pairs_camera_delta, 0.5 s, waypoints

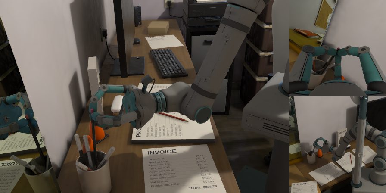R -142 47 732, -91 15 -39, -42 -31 85, 3, tips 0 -15 160, 8 6 161, -8 6 161. Camera 590, -5 -88 -47

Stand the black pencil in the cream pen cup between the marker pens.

position x=+1 y=+42 z=+16 grip=-3 thumb thumb_x=+0 thumb_y=+4 thumb_z=-2 index index_x=-5 index_y=-4 index_z=-4 middle middle_x=+6 middle_y=-4 middle_z=-5
